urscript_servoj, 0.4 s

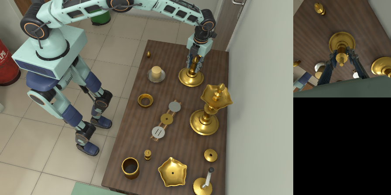R joints -15 64 13 55 -13 62 -43, 647 236 94, 0 1 -100, 94 -34 -1, 36. Torso joints 406. Base. Camera 676 -526 932, -19 51 -84, 94 34 -1
servoj([-0.2555, 1.1166, 0.2307, 0.9647, -0.2208, 1.0783, -0.7578])
rq_move(189)
set_torso([0.406])
set_base([0.000, 0.000, 0.0000])

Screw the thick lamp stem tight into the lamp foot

servoj([-0.3280, 1.1106, 0.0736, 0.9587, -0.0578, 1.0605, -0.0127])
rq_move(203)
